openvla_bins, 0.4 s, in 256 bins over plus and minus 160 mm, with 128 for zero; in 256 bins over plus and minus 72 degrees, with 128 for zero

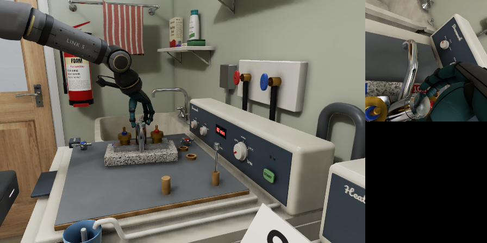R -132 3 804, -3 98 19, 55 -14 82, 46, tips 13 10 105, 20 69 105, 5 68 106. Base. Camera 335, 0 -97 -25

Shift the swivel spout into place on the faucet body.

128 134 129 133 129 125 146 128 128 128 128 128 128 128 128 128 128 128 128
